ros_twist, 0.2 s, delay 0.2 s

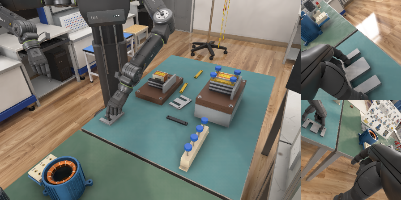R 453 -291 181, 0 0 -100, 93 37 0, 47, tips 12 -1 104, 13 79 105, 5 36 62, -9 33 56, -18 33 49. L 575 -37 15, -12 -11 -99, -68 74 0, 46, tips 13 1 105, 13 -80 105, 5 -37 63, -8 -34 56, -18 -33 50. Base. Camera 1341 -30 617, -80 16 -58, 22 97 -3

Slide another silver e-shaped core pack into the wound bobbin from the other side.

right_twist: {linear: {x: 0.000, y: 0.000, z: 0.000}, angular: {x: 0.00, y: 0.00, z: 0.00}}
right_gripper: {position: 0.047}
right_thumb: {thumb_x: 0.000, thumb_y: 0.000, thumb_z: 0.000}
right_index: {index_x: 0.000, index_y: 0.000, index_z: 0.000}
right_middle: {middle_x: 0.000, middle_y: 0.000, middle_z: 0.000}
right_ring: {ring_x: 0.000, ring_y: 0.000, ring_z: 0.000}
right_little: {little_x: 0.000, little_y: 0.000, little_z: 0.000}
left_twist: {linear: {x: 0.000, y: 0.000, z: 0.000}, angular: {x: 0.00, y: 0.00, z: 0.00}}
left_gripper: {position: 0.045}
left_thumb: {thumb_x: -0.001, thumb_y: -0.007, thumb_z: -0.003}
left_index: {index_x: -0.001, index_y: 0.012, index_z: -0.002}
left_middle: {middle_x: 0.000, middle_y: 0.000, middle_z: 0.000}
left_ring: {ring_x: 0.000, ring_y: 0.000, ring_z: 0.000}
left_little: {little_x: 0.000, little_y: 0.000, little_z: 0.000}
cmd_vel: {linear: {x: 0.000, y: 0.000}, angular: {z: 0.00}}
